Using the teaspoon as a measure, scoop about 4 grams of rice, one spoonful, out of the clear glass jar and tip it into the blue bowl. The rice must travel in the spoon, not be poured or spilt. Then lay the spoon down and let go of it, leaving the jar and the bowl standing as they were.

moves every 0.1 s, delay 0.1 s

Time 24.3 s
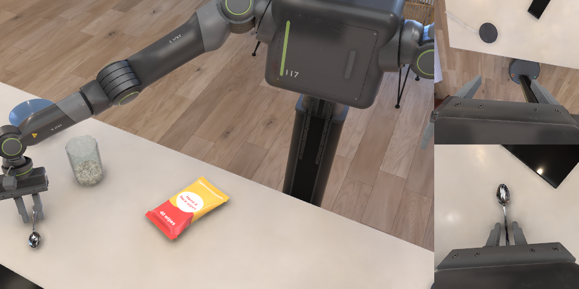C545 R388740425509594467404500472026e444673481 L623665410500600500408500540110e672572449

R503500501500501500492
hold
hold
hold
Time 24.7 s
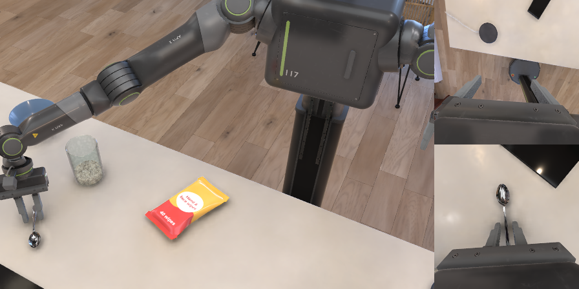C545 R388740425509594467404500473026e444674482 L623665410500600500408500540110e672572448

hold
R502499501500500500492
hold
R502499501500500500496
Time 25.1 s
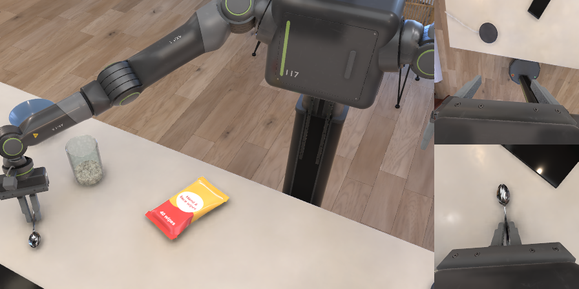C545 R388740425509594467404500473010e444674481 L623665410500600500408500540110e672572449

hold
R502499501499500500497
hold
hold
